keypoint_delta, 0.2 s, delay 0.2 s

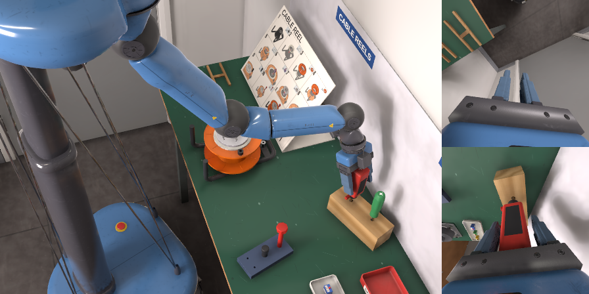R 390 1333 983, 22 93 -29, 79 0 61, 66. L -329 1290 1652, 5 99 14, -94 0 35, 24. Base. Camera 1496, 0 77 64, 100 0 0

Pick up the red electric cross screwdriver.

R501499500523501518476501483 L500500500 B500500500
